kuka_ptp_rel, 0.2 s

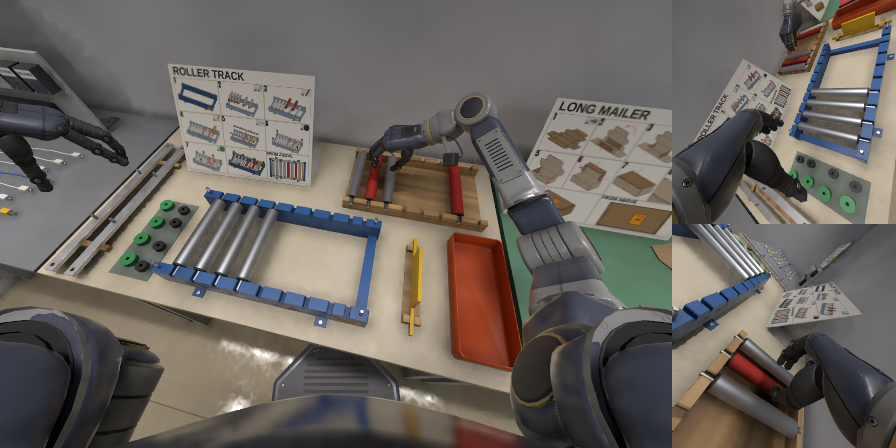R joints 36 65 -57 66 92 -74 -65, 603 -135 109, 19 18 -96, 18 96 21, 33, tips 15 23 124, 24 70 125, 6 71 125, -10 40 66, -21 39 59. L joints 80 86 -52 72 108 -106 -53, 414 449 264, 0 0 -100, -58 82 0, 96, tips 15 12 123, 21 -106 124, 4 -106 125, -13 -107 122, -28 -104 102. Torso joints 510. Base. Head 0 56. Camera 104 1 559, 56 0 -83, 0 -100 0

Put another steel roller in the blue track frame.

R: PTP_REL {A1 -0.88, A2 -0.44, A3 1.49, A4 -7.54, A5 1.08, A6 -0.60, A7 -7.63}
